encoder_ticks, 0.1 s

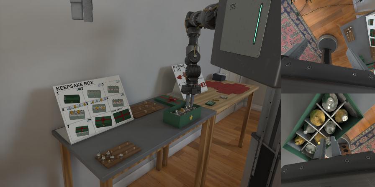R joints 30 96 -116 123 -4 -28 -8, 69 -524 112, 0 0 -100, -99 -12 0, 16. L joints 129 6 -116 73 -84 43 150, 570 118 574, 1 0 -100, 0 -100 0, 110. Torso joints 879. Base. Camera 484 586 546, -9 -95 -31, -100 9 3
2386,3142,723,3450,2003,1730,1963,16,3520,2116,729,2873,1096,2537,3752,110,879,0,0,2048

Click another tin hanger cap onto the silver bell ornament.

2413,3152,679,3439,2020,1747,1936,0,3522,2115,728,2871,1094,2539,3750,110,878,0,0,2048
